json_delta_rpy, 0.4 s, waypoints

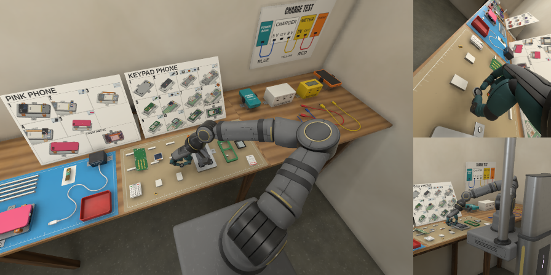R 402 104 38, 1 1 -100, 26 97 1, 7, tips 14 25 90, 15 51 92, 5 37 55. Base. Camera 11 133 692, 59 -21 -78, -33 -94 0

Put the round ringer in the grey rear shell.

{"arm": {"position": {"x": 0.2, "y": -89.9, "z": -5.6}, "rotation": {"roll": -0.2, "pitch": 0.2, "yaw": 0.0}, "grip": 0.00, "thumb": {"thumb_x": 1.0, "thumb_y": 4.0, "thumb_z": -1.0}, "index": {"index_x": 1.0, "index_y": -4.1, "index_z": -2.0}, "middle": {"middle_x": 0.0, "middle_y": 0.0, "middle_z": -0.1}}}
